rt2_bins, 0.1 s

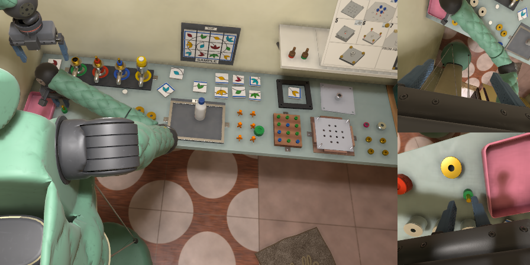R 592 49 872, 0 0 -100, 18 98 0, 30. L 444 -37 1347, 0 0 -100, 0 -100 0, 110. Camera -303 -366 2200, 47 -10 -88, -11 -99 6

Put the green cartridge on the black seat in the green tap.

0 130 129 128 128 128 128 185 128 128 128 128 128 128 0
